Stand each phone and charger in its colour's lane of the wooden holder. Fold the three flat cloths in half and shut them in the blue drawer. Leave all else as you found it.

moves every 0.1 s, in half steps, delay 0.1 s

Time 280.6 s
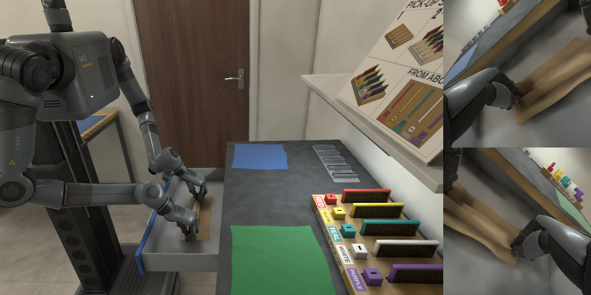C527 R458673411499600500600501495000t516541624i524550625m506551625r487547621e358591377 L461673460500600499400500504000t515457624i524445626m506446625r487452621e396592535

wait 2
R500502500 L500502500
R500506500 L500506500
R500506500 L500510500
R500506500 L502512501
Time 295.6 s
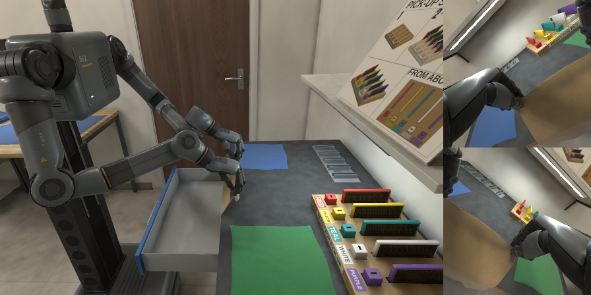C527 R503626412520598499598480495000t517540624i524552625m506552627r487547621e388591374 L505626460521598499402521504000t516460625i524445626m506446627r487453621e417584534

R535516499501500491500 L534518501501500491500
R535518499501500491500 L535518499500500493500
R536520498499500490500 L535520499498500492500
R534524497501500491500 L535520499499500490500
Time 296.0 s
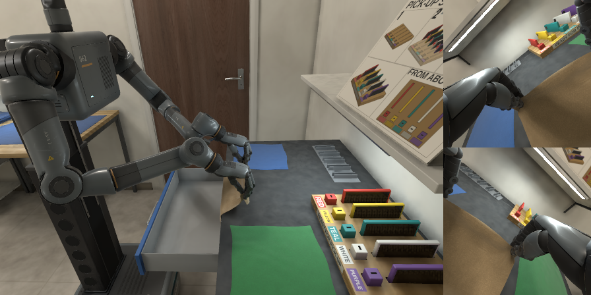C527 R510629412526597499597474495000t517540624i524552625m506552627r487547621e391592376 L512630460525597499403525504000t516460625i524445626m506446627r487453621e419583532

R533522498501500491500 L535520499499500490500
R532520497501500491500 L533522498500500493500
R529522498 L529522498500500496500
R524524498 L521522500
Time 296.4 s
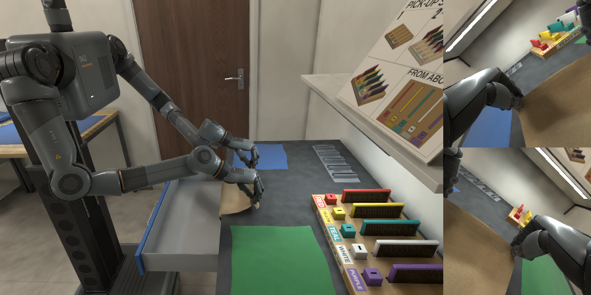C527 R518635411531595499595469496000t517540624i524552625m506552627r487547621e396592380 L520635460531595499405531505000t516460625i524445626m506446627r487453621e422583527

R510518499500500504500 L509518501500500504500
R497514501500500512500 L497514501500500512500
R493512500501500514500 L493512500501500514500
R491514499500500516500 L491512499500500516500
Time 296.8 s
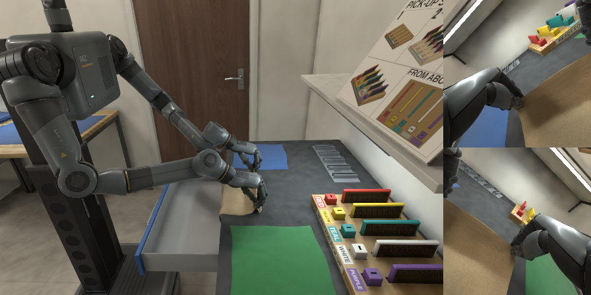C527 R519638411526597499596474495000t517540624i524552625m506552627r487547621e399591381 L521639460526597499404526505000t516460625i524445626m506446627r487453621e423583525

R496514500500500516500 L496512500500500516500
R500512500501500514500 L498512499501500514500e516490496
R500512500501500514500 L500512500501500514500
R500512500500500516500 L499512502501500514500
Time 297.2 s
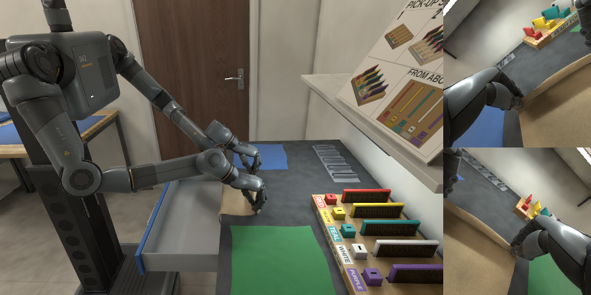C527 R518642411514599500599486495000t517540624i524553625m506552627r487547621e403590380 L520642460514599499401514505000t516460625i524445626m506446627r487453621e426581524

R500510500501500514500 L500512500501500514500
R499510502501500514500 L500510500501500514500
R500508500500500512500 L500508500500500512500
R500508500499500509500 L500506500499500509500
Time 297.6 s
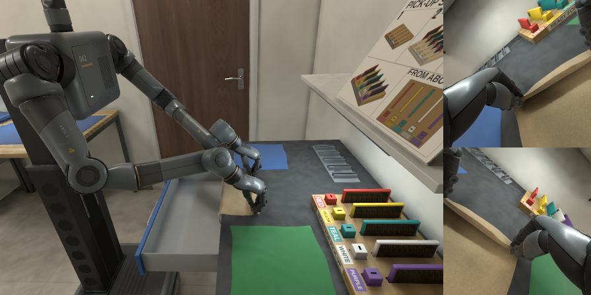C527 R517644411504600500600496495000t517540624i524553625m506552627r487547621e407588381 L519644459504600499400504505000t516460625i524445626m506446627r487453621e429580522

R500506500500500507500 L500506500500500507500
R500504500 L500504500
R500502500 L500504500501500503500
hold
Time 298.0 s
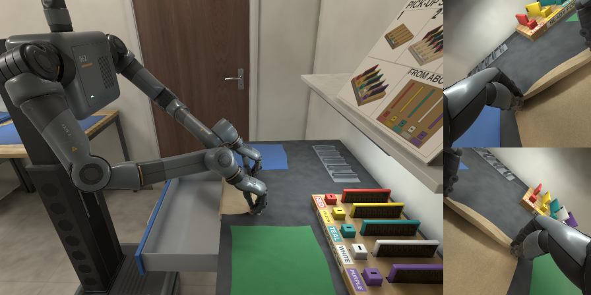C527 R517645411500600500600500495000t517540624i524553625m506552627r487547621e408588381 L519645459500600500400500505000t516459625i524445626m506446627r487453621e430579521

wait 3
Rt504532484i499482491m500488493r500502500 Lt505465484i498520491m500513493r500497500
Rt502512494i500497497m500501497r499507500 Lt502486494i500505497m500500497r499493500
Rt500490499i501513500m500512500r498518501 Lt501510498i501487500m500492496r498483501
Rt500481500i502518500m500515499r498519500 Lt501517499i502483499m500486498r498481500
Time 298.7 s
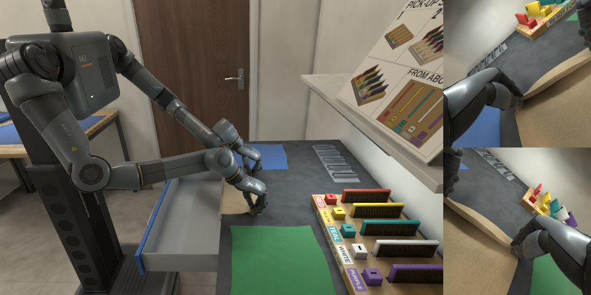C527 R517645411500600500600500495000t516541623i524556625m506556625r487554621e408588381 L519645460500600500400500505000t516459624i524443625m506442626r487446621e430579521

Rt500477500i502519499m500514498 Lt501523499i502482499m500486498r499486500
Rt500485500i501511499m500511498r499508499 Lt500516500i501490499m500488500r499492499
Rt500495500i500503500m500506500r499506500 Lt500506500i500497500m500495500r499494500
Li500501500
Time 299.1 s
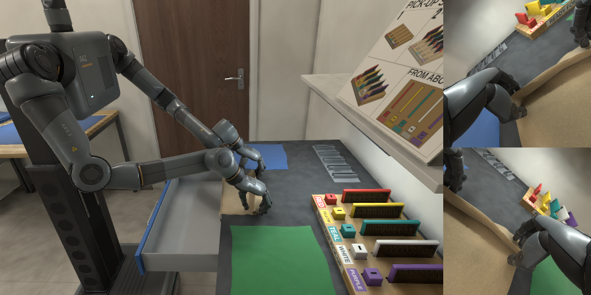C527 R517645411500600500600500495036t517520623i526573624m506571624r485570621e408588381 L519645460500600500400500505036t517480623i526426624m506428624r485431621e430579521

L500498500
hold
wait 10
R500496500 L500496500
R501492498 L500492500
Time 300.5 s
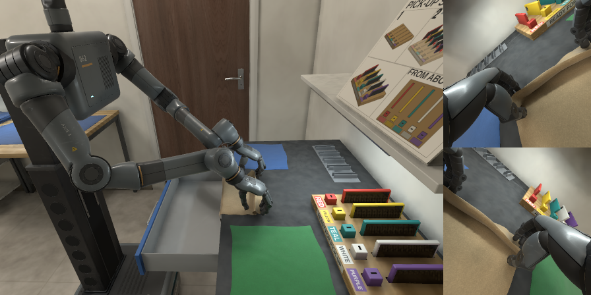C527 R517645411500600500600500495035t517521624i526572625m506572625r485572621e408588381 L519645460500600500400500505035t517479624i526428624m506428624r485428621e430579521

R503488499 L502488501
R503484499 L503486499
R502484501 L503484499
R503486499 L503484499
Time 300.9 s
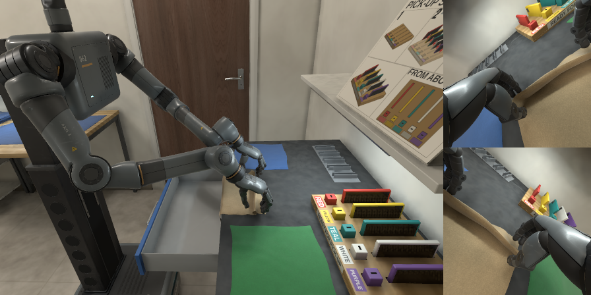C527 R517642411501600500600499495035t517521624i526572625m506572625r485572621e409587381 L520643459500600500400500505035t517479624i526428624m506428624r485428621e430579521

R503486499 L502486501
R503486499 L502486501
R502488501 L500490500
L500494500
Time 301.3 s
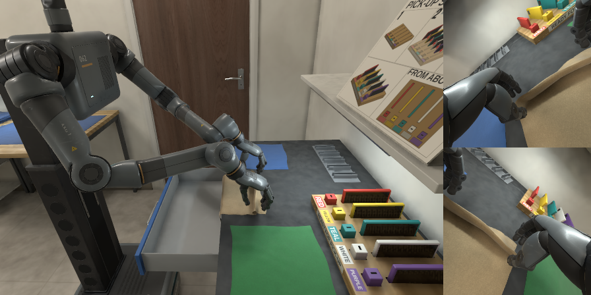C527 R518639411500600500600500495035t517521624i526572625m506572625r485572621e409587380 L520639460500600500400500505035t517479624i526428624m506428624r485428621e430578522

hold
hold
hold
L506508501
L511514502
